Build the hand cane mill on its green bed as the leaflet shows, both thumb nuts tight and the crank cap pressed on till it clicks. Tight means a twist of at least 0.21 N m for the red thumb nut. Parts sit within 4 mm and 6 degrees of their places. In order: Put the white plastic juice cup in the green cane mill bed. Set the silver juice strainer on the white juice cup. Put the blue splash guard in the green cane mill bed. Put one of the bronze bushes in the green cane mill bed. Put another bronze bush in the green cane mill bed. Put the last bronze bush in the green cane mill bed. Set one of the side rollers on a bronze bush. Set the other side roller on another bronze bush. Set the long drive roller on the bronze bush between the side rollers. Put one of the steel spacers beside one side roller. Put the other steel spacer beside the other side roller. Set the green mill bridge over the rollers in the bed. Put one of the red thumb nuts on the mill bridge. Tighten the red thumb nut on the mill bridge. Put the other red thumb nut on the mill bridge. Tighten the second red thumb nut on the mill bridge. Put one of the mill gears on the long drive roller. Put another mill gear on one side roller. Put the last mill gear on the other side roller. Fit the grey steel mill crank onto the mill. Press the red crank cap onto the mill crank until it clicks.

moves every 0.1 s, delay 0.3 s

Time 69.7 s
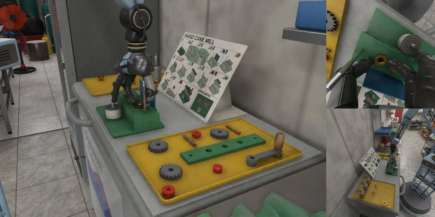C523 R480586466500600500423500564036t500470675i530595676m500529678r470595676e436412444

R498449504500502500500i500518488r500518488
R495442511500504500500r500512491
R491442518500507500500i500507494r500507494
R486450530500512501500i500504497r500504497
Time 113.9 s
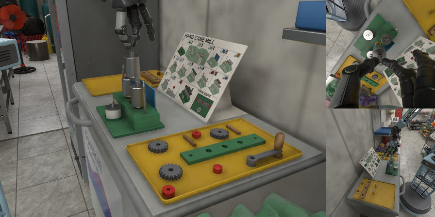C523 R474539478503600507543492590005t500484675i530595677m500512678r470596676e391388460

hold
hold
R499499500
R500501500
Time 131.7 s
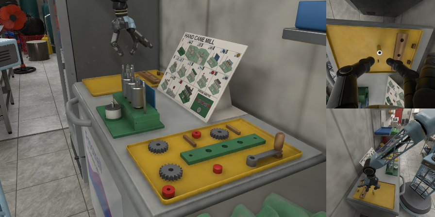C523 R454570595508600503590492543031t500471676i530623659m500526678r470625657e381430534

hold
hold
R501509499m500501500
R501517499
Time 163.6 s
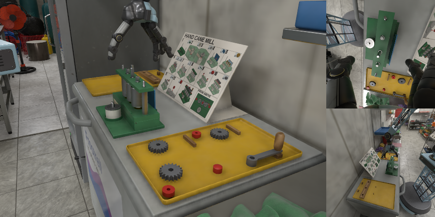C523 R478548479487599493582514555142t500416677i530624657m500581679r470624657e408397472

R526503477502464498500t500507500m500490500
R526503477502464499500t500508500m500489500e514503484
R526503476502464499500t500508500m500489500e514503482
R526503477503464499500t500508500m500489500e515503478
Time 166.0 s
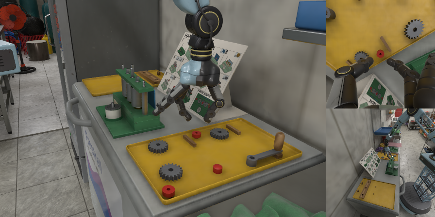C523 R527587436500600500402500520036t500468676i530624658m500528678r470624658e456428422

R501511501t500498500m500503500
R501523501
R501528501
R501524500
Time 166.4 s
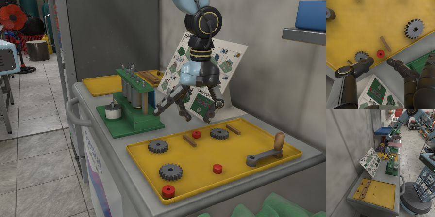C523 R527587436500600500402500520035t500469676i530624658m500528678r470624658e456428422

R500519500m500501500
R499518500
R498515501r500495504
Rr500493507
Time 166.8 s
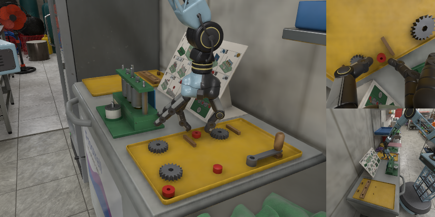C523 R528597436498600501402497520040t500467676i530624658m500531678r470629653e462436421

Rr500491509
R497507502r500491509
Rr500490509
Rr500490509
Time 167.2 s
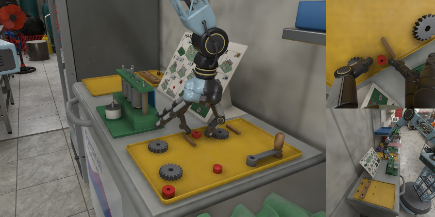C523 R528599436494600503402494520041t500467676i530624658m500531678r470631651e463439419

Rr500489509
Rr500489509
R499506500r500489508
R499498500r500489508
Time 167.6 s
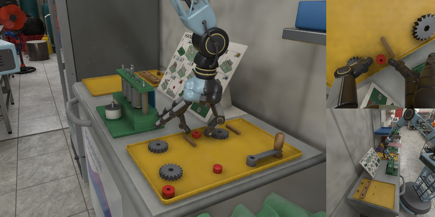C523 R528599436494600504402493520041t500467676i530624658m500531678r470629653e463439418

R498489500r500488509
R499480501r500490507
R500476500r500495504
R501475500r500500501
R500478500r500504498
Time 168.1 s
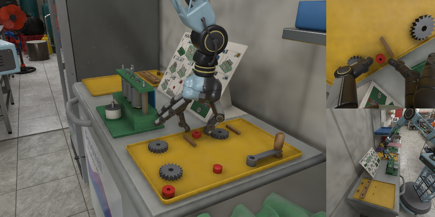C523 R527595436496600502402496520041t500467676i530624658m500531678r470622658e460434420

R500487500r500504498
Rr500502499
Rr500501499
hold
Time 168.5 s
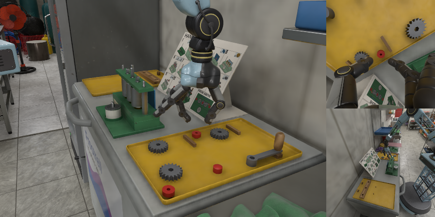C523 R528586436500600500402500520041t500467676i530624658m500531678r470622658e456428421

R500499501t500501500m500498500
R499497501t500502499i500500499m500497499
R498495501t500508498i500498502m500488497r500497503
R498499500t500500501i500501499m500499500r500501500
R499504500t500505499i500502498m500493498r500498502
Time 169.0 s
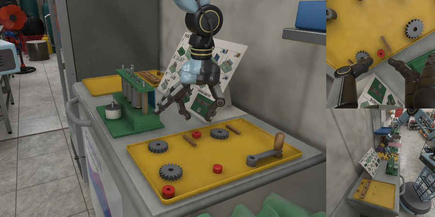C523 R528586436500600500402500520039t500467676i530624658m500530678r470624657e455427422

R499505500t500498501i500504496m500504502r500501499
R500502500i500504496
R499500500500500499500t500498501e499499503
R500500500m500502500e499499503
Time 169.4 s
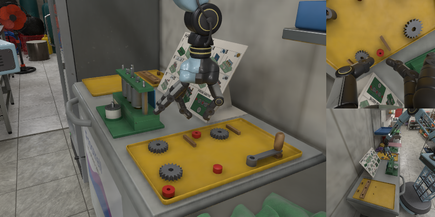C523 R527586436500600500402500520029t500471675i530621660m500523676r470623658e455427422

Re500499502
hold
hold
hold
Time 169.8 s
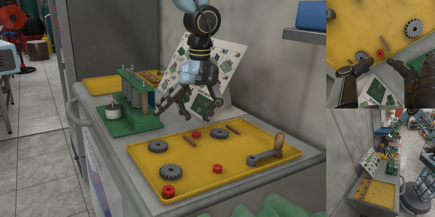C523 R527586437501600500402501520035t500470676i530621660m500528678r470624657e455427422

R500511499
R501522499
R501527499500500501500
R500524500
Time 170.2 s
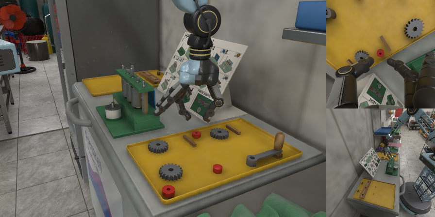C523 R527587436501600500402501520035t500470676i530621660m500528678r470625657e456428422

R499519500
R499516500
R498514500
R497509502r500494506
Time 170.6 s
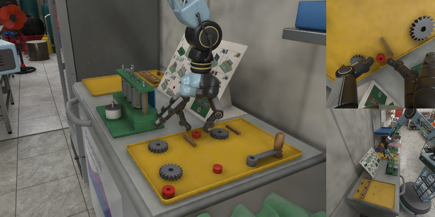C523 R528596436499600500402499520035t500470676i530621660m500528678r470628653e460433422

hold
Rr500491508
Rr500490509
Rr500490510
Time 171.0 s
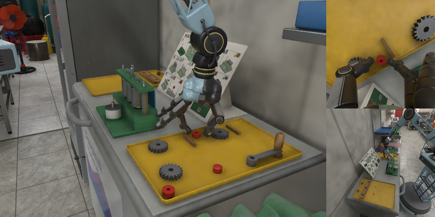C523 R528599436495600502402495520035t500470676i530621660m500528678r470632650e463438419

Rr500490509
Rr500488511
R497505502497500494500t500502500i500504497m500499500r500489510
R498504501t500505500m500495500r500493507
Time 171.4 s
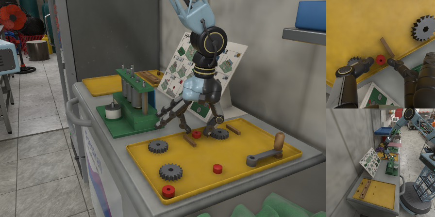C523 R528599436495600503402495520035t500470676i530621660m500528678r470631651e463438419

R498502501t500509500m500492500r500494506
Rt500511500m500490500
R498502501497501494500t500502499m500497499
Rt500505498i500496503m500492497r500493507
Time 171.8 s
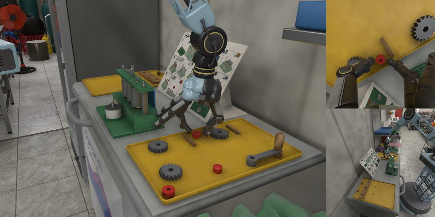C523 R528598436495600503402495520027t500474676i530624658m500524678r470631651e462437419

Ri500495505
Ri500494505r500492508
Ri500495504r500490509
Rt500503499m500496499r500490509
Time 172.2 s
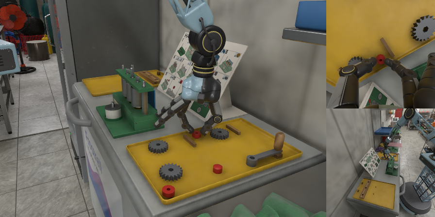C523 R528598436497600502402496520014t500479675i530621660m500516676r470630651e462437419

Rt500504499i500496503m500495499r500491509
Ri500496503r500495505
Rt500499500i500499500m500501500
R498505501498500496500t500492501i500506495m500508501r500496504
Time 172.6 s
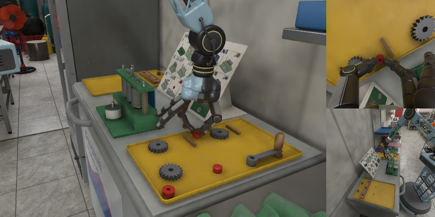C523 R528598436496600502402496520010t500482674i530616664m500515676r470630652e462436419

Rt500487502i500510492m500514502r500497503
Rt500487502m500514502r500496504
Ri500505496m500508501r500495505
R498503502t500496501r500494506
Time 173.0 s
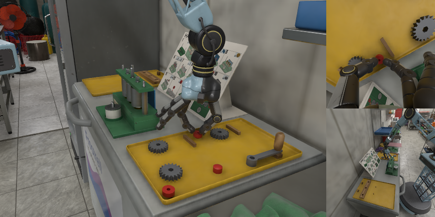C523 R528598436497600503402496520021t500477675i530620661m500521677r470631651e462437419

R498501502t500499500r500493507
R498499502r500492508
R498493501r500492508
R499486501
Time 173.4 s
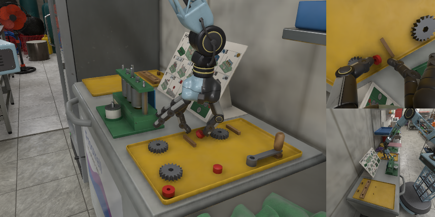C523 R528598436496600503402496520036t500469676i530625657m500529678r470630652e462437419

R500479501r500494505
R500473501
R500474500r500502498
R500479500r500504497e489486505
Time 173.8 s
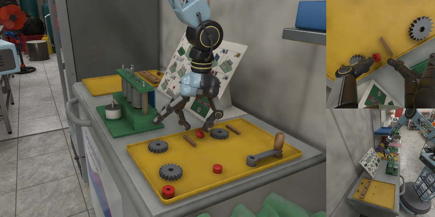C523 R527593436499600501402499520036t500470676i530625657m500529678r470622659e459432420

R500489500e494493505
Re498497503
hold
hold
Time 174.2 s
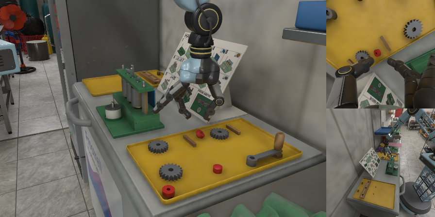C523 R527584436500600501402500520036t500470676i530625657m500529678r470625657e454426422

R500498499499506500500
R500497499499511500500
R500502500500510500500
R500507499500506500500
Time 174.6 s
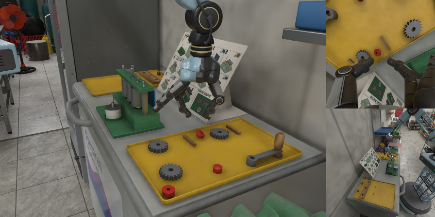C523 R527584436500600500403500523036t500470676i530625657m500529678r470625657e454426423

R500506499500503500500
hold
hold
R500500500
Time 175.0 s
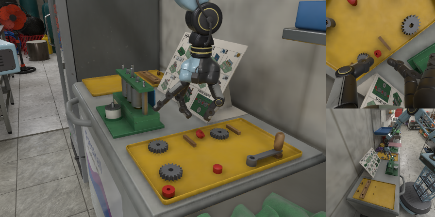C523 R528585436500600500406500533036t500470676i530625657m500529678r470625657e455426424

hold
hold
hold
R500488500t500497500m500502500
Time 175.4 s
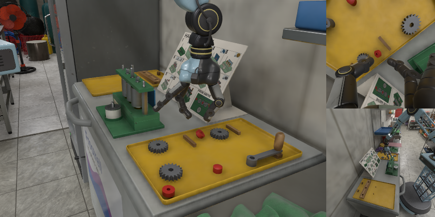C523 R528585436500600500406500533036t500470676i530625657m500529678r470625657e455426424

R500476500500502500500
R500464500500507500500
R500462500500513500500
R502470500500523500500m500501500
R502484500500533501500
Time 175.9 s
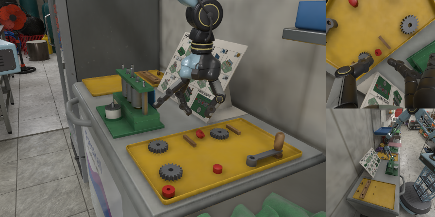C523 R527579436500600500407500536039t500467676i530625657m500530678r470625657e451421425

R503497500500539501500
R502506500499542501500
R502509499499543500500
R502509500499543500500
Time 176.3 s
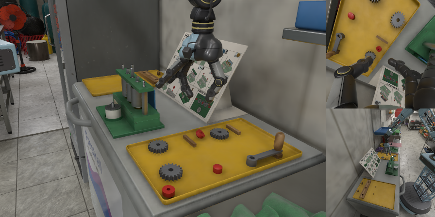C523 R528568436500600500427500568041t500467676i530625657m500531678r470625657e447417430

R502509499500543500500
R502510500500543500500
R502511500499543500500e506509524
R502512500499541500500e507510524
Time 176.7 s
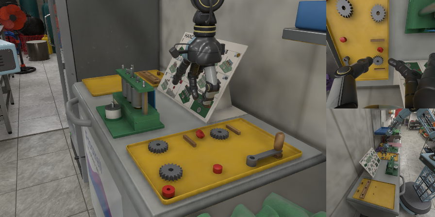C523 R529572436500600500482500598041t500467676i530625657m500531678r470625657e449419438

R502515500500533500500e508511518
R501519499500523500500
R500522499500512500500
R500520500
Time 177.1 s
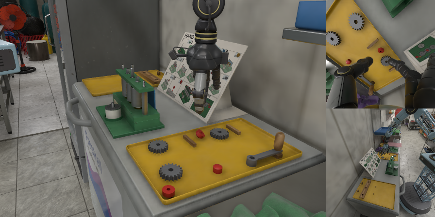C523 R530576436500600500542500591041t500467676i530625657m500531678r470625657e453424447

R499512500
hold
hold
R500500500
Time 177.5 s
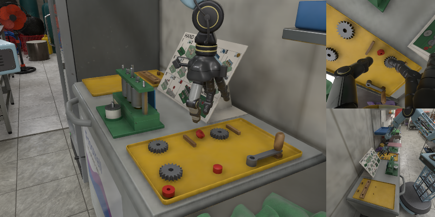C523 R530585435499600500556500583041t500467676i530625657m500531678r470625657e456428448

hold
hold
hold
R500511501
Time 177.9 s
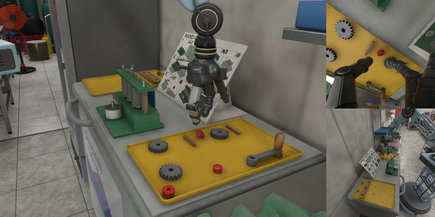C523 R530585435500600500555500583041t500467676i530625657m500531678r470625657e456428448

R501522501
R501527501499500500500
R501523500
R499519501
